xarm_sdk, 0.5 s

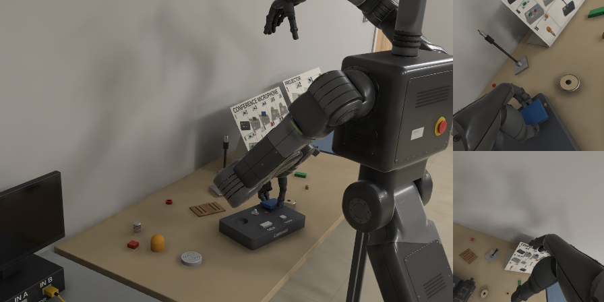R 436 -38 573, 0 0 -100, 100 0 0, 96, tips 15 -12 123, 21 106 124, 4 106 125, -13 107 122, -28 104 102. L 353 28 64, -9 6 -99, -100 -3 9, 40, tips 15 -19 124, 23 -74 125, 6 -74 125, -10 -43 56, -22 -41 51. Base. Camera -694 1148 799, 70 -62 -35, -65 -76 5
right.set_servo_cartesian([436.2, -37.8, 572.6, -179.7, -0.1, 90.0])
right.set_gripper_position(850)
right.move_thumb(14.9, -12.0, 123.1)
right.move_index(21.1, 105.6, 124.2)
right.move_middle(3.9, 106.3, 125.3)
right.move_ring(-12.6, 106.7, 121.6)
right.move_little(-28.2, 104.3, 102.2)
left.set_servo_cartesian([353.1, 27.7, 63.6, 175.1, 3.7, -88.3])
left.set_gripper_position(355)
left.move_thumb(15.1, -18.8, 124.3)
left.move_index(23.3, -73.8, 125.3)
left.move_middle(6.0, -74.1, 125.2)
left.move_ring(-10.1, -43.1, 55.9)
left.move_little(-21.8, -41.4, 50.7)
base.move(0.0, 0.0, 0.0)

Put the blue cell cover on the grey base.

right.set_servo_cartesian([435.9, -37.6, 572.7, -179.8, -0.1, 90.0])
left.set_servo_cartesian([349.3, 31.2, 60.4, 175.2, 3.4, -88.4])
left.set_gripper_position(227)
left.move_thumb(16.3, -35.9, 121.1)
left.move_index(22.6, -65.2, 124.3)
left.move_middle(6.4, -65.9, 123.2)
left.move_ring(-10.4, -42.5, 56.2)
left.move_little(-21.4, -41.4, 50.7)
base.move(0.1, 0.0, 0.0)
